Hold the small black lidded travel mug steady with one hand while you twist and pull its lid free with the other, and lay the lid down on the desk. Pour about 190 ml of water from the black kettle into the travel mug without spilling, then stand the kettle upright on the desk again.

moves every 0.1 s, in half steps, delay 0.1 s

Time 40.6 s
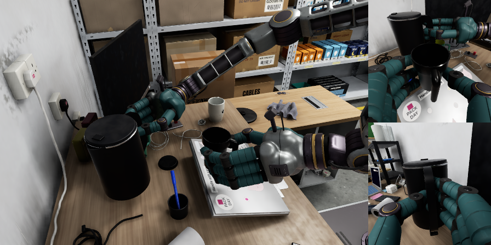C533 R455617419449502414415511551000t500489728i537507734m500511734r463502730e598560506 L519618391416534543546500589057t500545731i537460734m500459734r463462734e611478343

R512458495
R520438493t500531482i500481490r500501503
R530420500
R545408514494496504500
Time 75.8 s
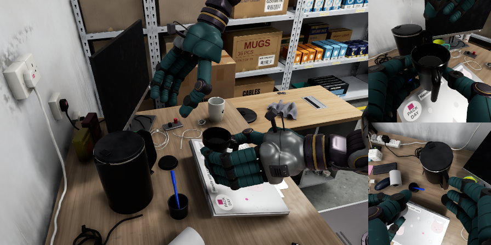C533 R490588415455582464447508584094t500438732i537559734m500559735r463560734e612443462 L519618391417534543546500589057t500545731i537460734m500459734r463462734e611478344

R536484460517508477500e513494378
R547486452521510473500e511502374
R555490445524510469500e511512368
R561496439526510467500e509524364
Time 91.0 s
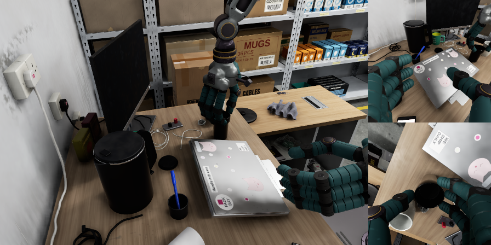C533 R533638474500600499429499429077t500446731i537531734m500552735r463538735e600461476 L565611368417534543546500589088t500560731i537444734m500444734r463443734e618472324

R502498500t500492500i500514500m500508500r500514500
Rt500485500i500525500m500513500r500521500
Rt500486500i500536498m500512500r500520500
Rt500492500i500522499m500507500
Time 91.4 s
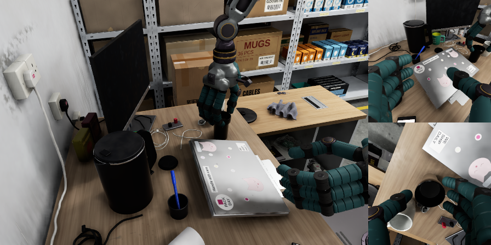C533 R532638474500600499429499429096t500437732i537549735m500561735r463554735e600461476 L565611368417534543546500589088t500560731i537444734m500444734r463443734e618472324

Rt500499500i500508500m500501500
Rt500502500i500497501m500497500
Rt500503500
hold
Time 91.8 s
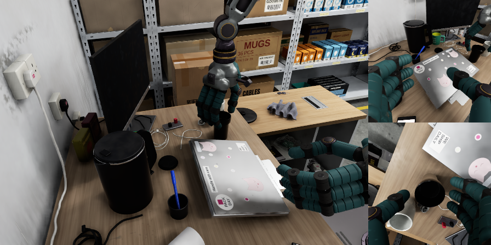C533 R532638474500600499429499429102t500433732i537563734m500564735r463562735e600461476 L565611368417534543546500589088t500560731i537444734m500444734r463443734e618472324

hold
hold
hold
hold
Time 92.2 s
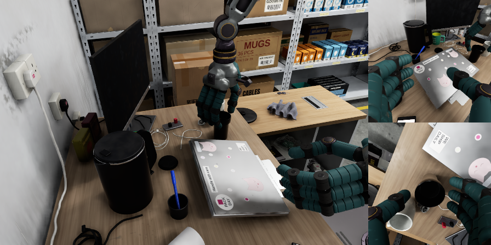C533 R532638474500600499429499429100t500435732i537562735m500562735r463562735e600461476 L565611368417534543546500589088t500560731i537444734m500444734r463443734e618472324

hold
hold
R502490498
R502480498
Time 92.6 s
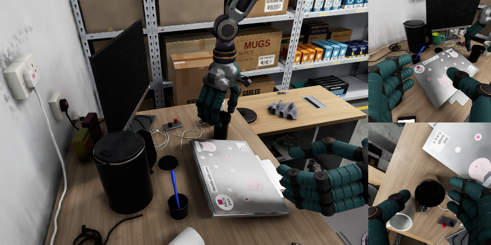C533 R532638474500600499429499429100t500435732i537562735m500562735r463562735e600461476 L565611368417534543546500589088t500560731i537444734m500444734r463443734e618472324

R502462498
R504440498
R502418498
R502398498
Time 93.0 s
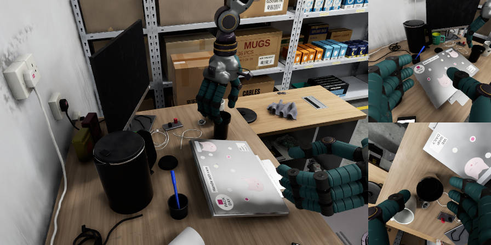C533 R533631474499600499429499429099t500435732i537562735m500562735r463562735e603456476 L565611368417534544546500589088t500560731i537444734m500444734r463443734e618472324

R500396498
R502408498
R502432496
R502454498
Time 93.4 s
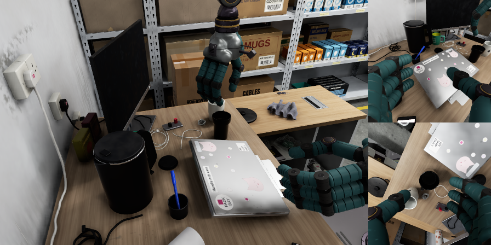C533 R533610474498600499429498429099t500435732i537562735m500562735r463562735e613445477 L565611368417534544546500589088t500560731i537444734m500444734r463443734e618472324

R502474498
R502488498
hold
R502496498
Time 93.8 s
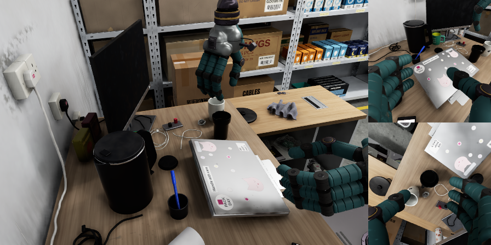C533 R533606474499600499429499429099t500435732i537562735m500562735r463562735e616442477 L565611368417534544546500589088t500560731i537444734m500444734r463443734e618472324

hold
hold
hold
R502496498
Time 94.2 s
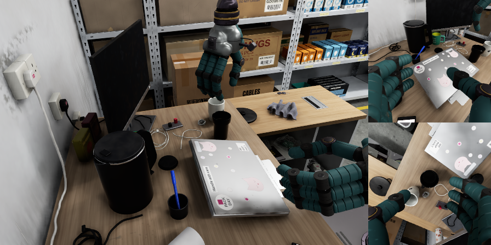C533 R533606474500600499429499429099t500435732i537562735m500562735r463562735e615442477 L565611368417534543546500589088t500560731i537444734m500444734r463443734e618472324

hold
hold
hold
hold
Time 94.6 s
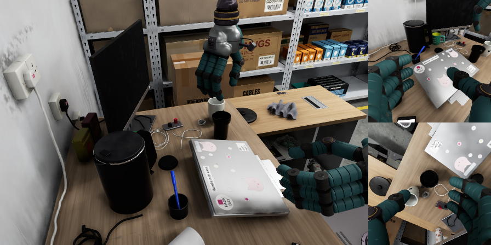C533 R532606474500600499429499429099t500435732i537562735m500562735r463562735e615442477 L565611368417534543546500589088t500560731i537444734m500444734r463443734e618472324

hold
hold
hold
hold
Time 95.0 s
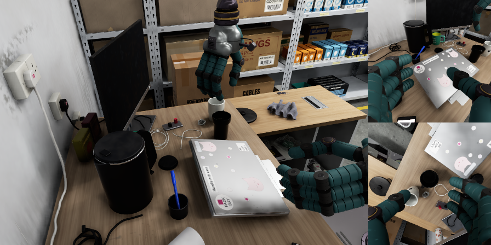C533 R532606474500600499429499429099t500435732i537562735m500562735r463562735e615442477 L565611368417534543546500589088t500560731i537444734m500444734r463443734e618472324

hold
hold
hold
hold
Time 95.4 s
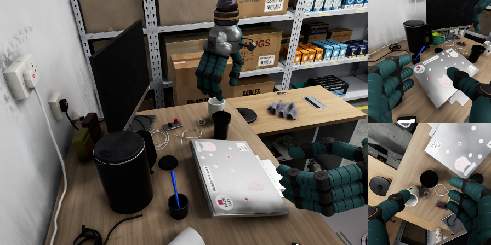C533 R532606474500600499429499429099t500435732i537562735m500562735r463562735e615442477 L565611368417534543546500589088t500560731i537444734m500444734r463443734e618472324

hold
hold
hold
hold
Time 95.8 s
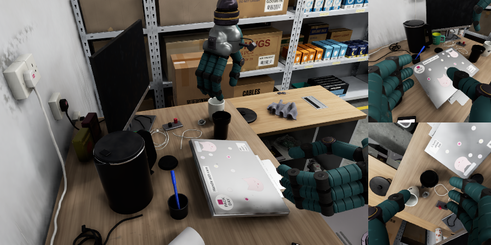C533 R532606474500600499429499429099t500435732i537562735m500562735r463562735e615442477 L565611368417534543546500589088t500560731i537444734m500444734r463443734e618472324

done
